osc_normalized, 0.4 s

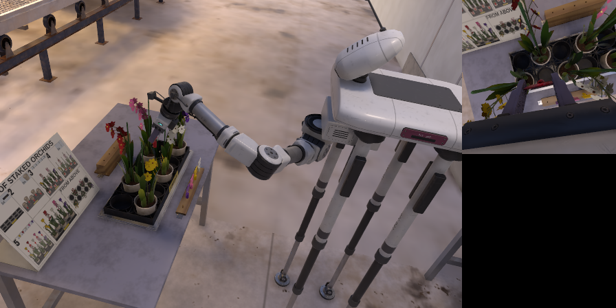R 839 169 333, 42 -2 -91, -4 -100 0, 44. Base. Camera 448 1187 1107, 8 -79 -61, -97 -19 13

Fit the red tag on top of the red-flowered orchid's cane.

[0.333, -0.031, 0.470, -0.003, 0.001, 0.013, 0.32, 0.000, 0.000, 0.000]
